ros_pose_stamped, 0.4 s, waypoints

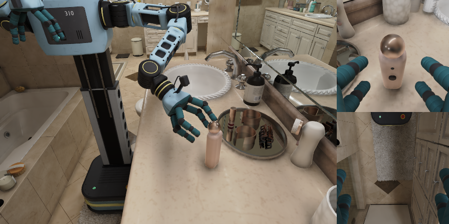R 345 16 1288, 0 0 -100, 0 100 0, 112, tips 19 -66 131, 19 66 131, -19 66 131, -19 -66 131. L 585 513 1079, 58 65 -50, 74 -67 0, 65, tips 19 43 132, 19 -39 132, -19 -39 132, -19 39 132. Camera 1031 431 1420, -84 -1 -54, 1 100 -5
right_pose: {position: {x: 0.3455, y: 0.0161, z: 1.2877}, orientation: {x: 0.000, y: 1.000, z: -0.001, w: 0.001}}
right_gripper: {position: 0.1117}
right_thumb: {thumb_x: 0.0186, thumb_y: -0.0658, thumb_z: 0.1312}
right_index: {index_x: 0.0186, index_y: 0.0657, index_z: 0.1312}
right_middle: {middle_x: -0.0186, middle_y: 0.0657, middle_z: 0.1312}
right_ring: {ring_x: -0.0186, ring_y: -0.0657, ring_z: 0.1312}
left_pose: {position: {x: 0.5853, y: 0.5126, z: 1.0787}, orientation: {x: -0.791, y: -0.352, z: -0.456, w: 0.206}}
left_gripper: {position: 0.0651}
left_thumb: {thumb_x: 0.0186, thumb_y: 0.0426, thumb_z: 0.1320}
left_index: {index_x: 0.0186, index_y: -0.0387, index_z: 0.1323}
left_middle: {middle_x: -0.0186, middle_y: -0.0387, middle_z: 0.1323}
left_ring: {ring_x: -0.0186, ring_y: 0.0387, ring_z: 0.1323}

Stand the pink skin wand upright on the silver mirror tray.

right_pose: {position: {x: 0.3452, y: 0.0160, z: 1.2878}, orientation: {x: 0.000, y: 1.000, z: -0.001, w: 0.000}}
left_pose: {position: {x: 0.5947, y: 0.5243, z: 1.0591}, orientation: {x: -0.791, y: -0.353, z: -0.456, w: 0.205}}
left_gripper: {position: 0.0806}
left_thumb: {thumb_x: 0.0186, thumb_y: 0.0490, thumb_z: 0.1304}
left_index: {index_x: 0.0186, index_y: -0.0489, index_z: 0.1307}
left_middle: {middle_x: -0.0186, middle_y: -0.0489, middle_z: 0.1307}
left_ring: {ring_x: -0.0186, ring_y: 0.0489, ring_z: 0.1307}
